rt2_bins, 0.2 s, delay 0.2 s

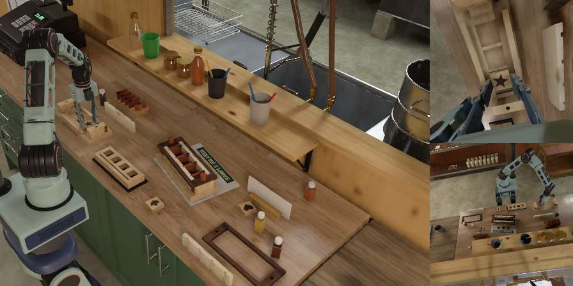R 400 392 968, 0 0 -100, 100 -1 0, 48. Base. Camera -349 -1091 2103, 57 55 -61, 72 -69 4

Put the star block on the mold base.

0 128 128 125 128 128 128 186 128 128 128
